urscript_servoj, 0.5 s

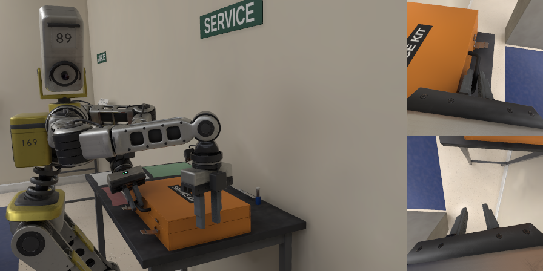R joints 83 86 -75 69 -93 97 -132, 358 -620 137, 0 0 -100, 91 42 0, 34. L joints 89 -17 -109 106 -144 50 64, 240 -266 68, 22 -70 -68, -98 -16 -15, 14. Torso joints 356. Base. Camera 130 -1377 450, 28 95 -16, 96 -29 -3
servoj([1.4549, 1.5019, -1.3162, 1.2121, -1.6276, 1.6965, -2.2984]) # right
rq_move(176) # right
servoj([1.5608, -0.2940, -1.8988, 1.8489, -2.5147, 0.8730, 1.1242]) # left
rq_move(223) # left
set_torso([0.356])
set_base([0.000, 0.000, 0.0000])

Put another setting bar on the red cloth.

servoj([1.5838, -0.2685, -1.8785, 1.8801, -2.4808, 0.8669, 1.1091]) # left
rq_move(209) # left
